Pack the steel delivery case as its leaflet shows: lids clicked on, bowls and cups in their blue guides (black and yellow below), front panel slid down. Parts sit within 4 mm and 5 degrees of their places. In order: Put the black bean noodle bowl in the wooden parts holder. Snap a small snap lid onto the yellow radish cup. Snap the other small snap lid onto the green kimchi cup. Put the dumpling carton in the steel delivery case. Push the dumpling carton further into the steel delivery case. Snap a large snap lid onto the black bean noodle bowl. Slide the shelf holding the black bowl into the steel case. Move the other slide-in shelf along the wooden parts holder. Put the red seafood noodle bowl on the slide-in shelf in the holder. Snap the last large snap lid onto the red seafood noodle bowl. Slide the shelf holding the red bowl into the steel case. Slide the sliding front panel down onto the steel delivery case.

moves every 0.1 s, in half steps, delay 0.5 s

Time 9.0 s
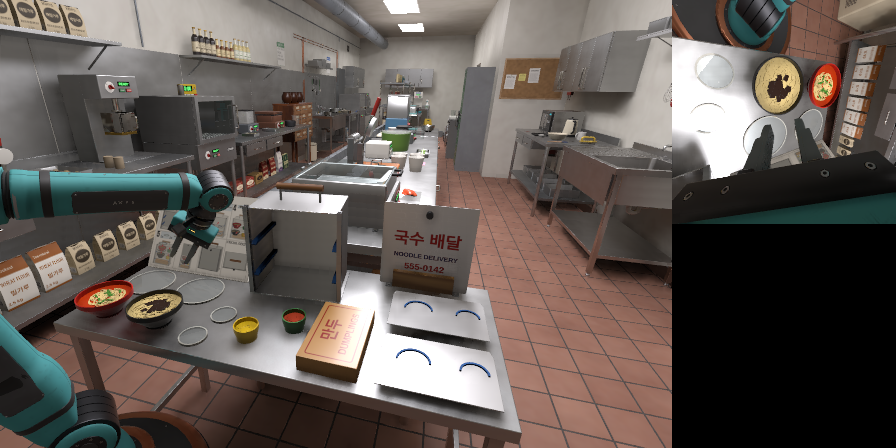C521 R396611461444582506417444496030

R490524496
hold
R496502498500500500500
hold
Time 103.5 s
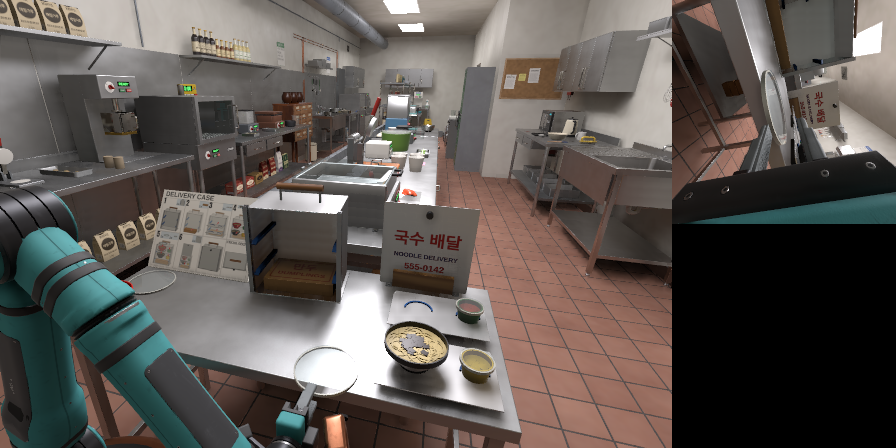C521 R491651389528503596501400503036

R502498516
hold
hold
R498498501500500500464
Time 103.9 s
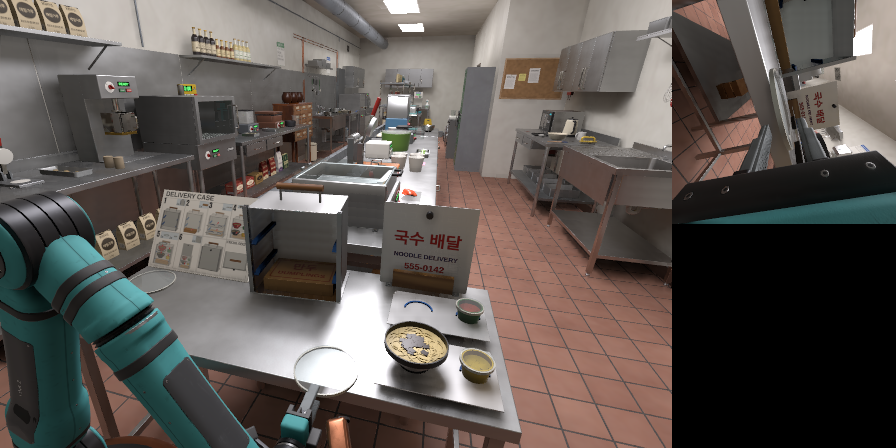C521 R492654394528500596500400500036

hold
hold
hold
hold
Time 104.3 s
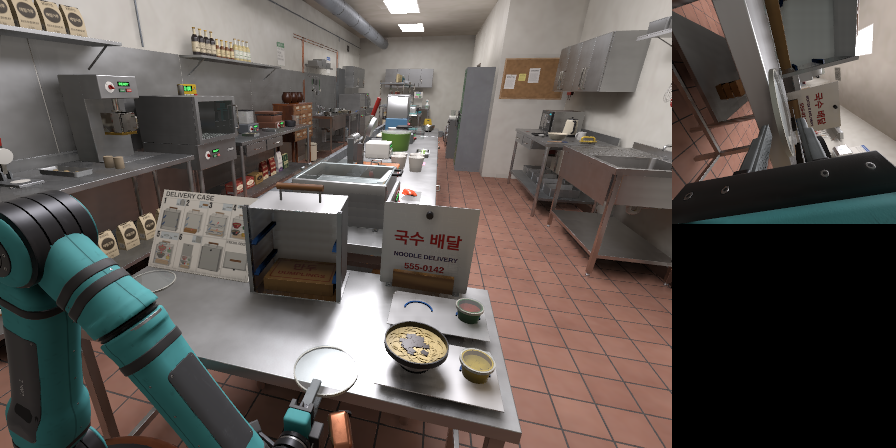C521 R493654396528500596500400500036

hold
R499488498
R500476500
R504454499
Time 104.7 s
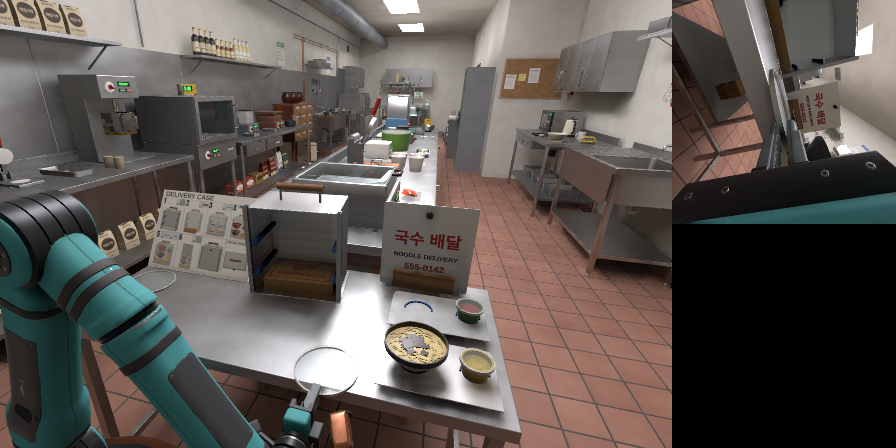C521 R493654397528500596501400500009

R509432502
R523408502498500499500
R536394503496500499500
R554390502492500500500
R570394499492500502500
R591410497492500502500
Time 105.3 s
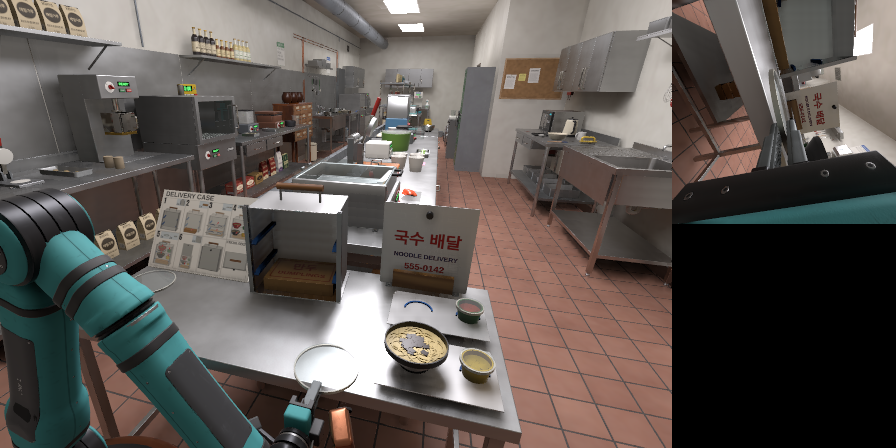C521 R493651397528501596501400500009

R605426498492500502500
R618448501494502502500
R623462502494502502500
R626476506
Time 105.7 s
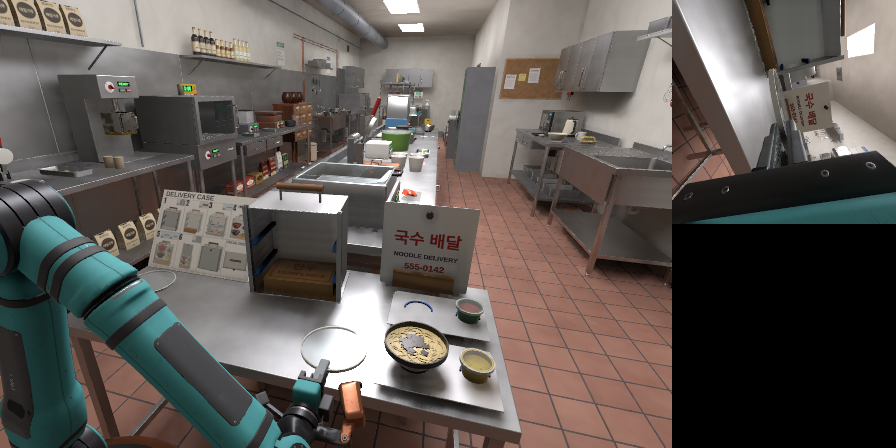C521 R499635397527503596501400503009

R626488506496502499500
R614498509
R595506507
R564512505
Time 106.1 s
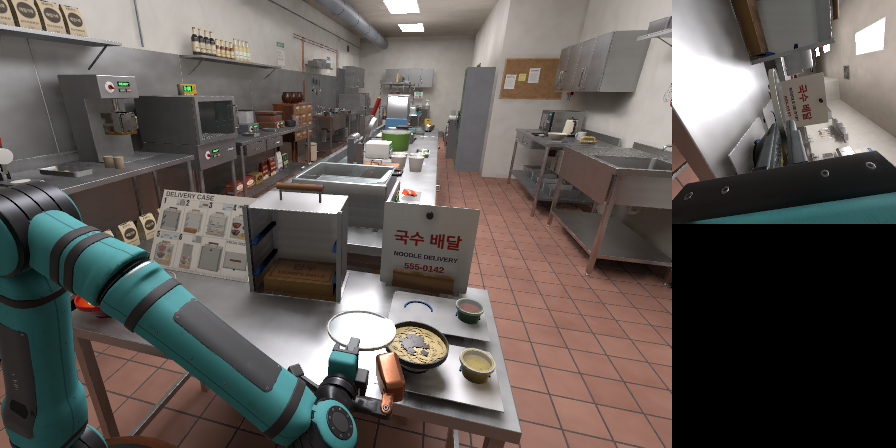C521 R516622397527509596502400509009

R536516502
R515512500500500500500
hold
hold
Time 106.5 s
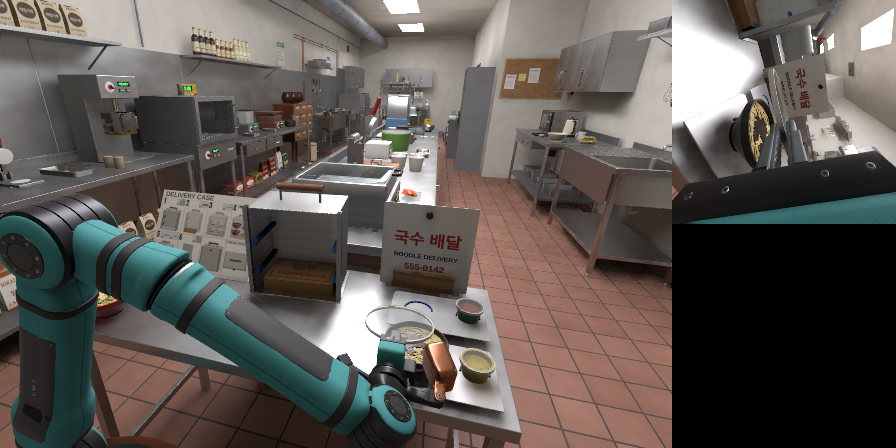C521 R537619398527512596503401512009

hold
R499506502
R499514504
R500522506502502501500
